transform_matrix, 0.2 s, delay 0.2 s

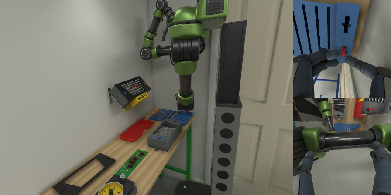R 253 -230 1513, 0 0 -100, 100 0 0, 126, tips 0 -75 146, 12 74 147, -12 74 147. L 165 -376 900, 0 0 -100, -12 -99 0, 12, tips 0 15 129, 12 -14 131, -12 -14 131. Base. Camera -54 969 1471, 40 -86 -31, -92 -40 -7
right matrix: 0.000 1.000 -0.002 0.253 1.000 0.000 0.001 -0.230 0.001 -0.002 -1.000 1.513; gripper: 0.126; thumb: 0.000 -0.075 0.146; index: 0.012 0.074 0.147; middle: -0.012 0.074 0.147
left matrix: 0.993 -0.117 -0.004 0.165 -0.117 -0.993 0.004 -0.376 -0.004 -0.003 -1.000 0.900; gripper: 0.012; thumb: 0.000 0.015 0.129; index: 0.012 -0.014 0.131; middle: -0.012 -0.014 0.131
base: 0.000 0.000 0.000

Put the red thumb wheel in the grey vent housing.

right matrix: 0.000 1.000 -0.003 0.253 1.000 0.000 0.001 -0.230 0.001 -0.003 -1.000 1.513
left matrix: 0.993 -0.117 -0.003 0.166 -0.117 -0.993 0.003 -0.378 -0.004 -0.002 -1.000 0.881; index: 0.012 -0.013 0.131
